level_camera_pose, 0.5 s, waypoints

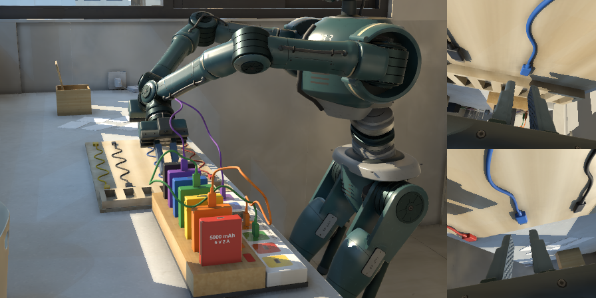R -225 376 1704, -18 71 67, -97 0 -26, 23. L -123 383 1314, 20 71 -68, 96 -1 27, 20. Base. Camera 431, 0 25 97, 100 -1 0
R444594676482571567403500474023 L469596579520571432596499527020 B500500500

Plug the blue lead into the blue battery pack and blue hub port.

R442602677481571567404500473023 L470602579519571432596499527020
